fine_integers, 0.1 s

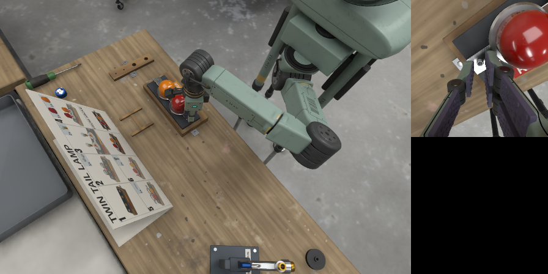R 580 -140 935, 0 0 -100, -65 -76 0, 14. Camera 917 151 1714, -37 -23 -90, -71 69 11
58002,-14022,93488,-29469,10814,-4,1374

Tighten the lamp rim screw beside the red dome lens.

57837,-14334,93437,-31256,2942,7,1376
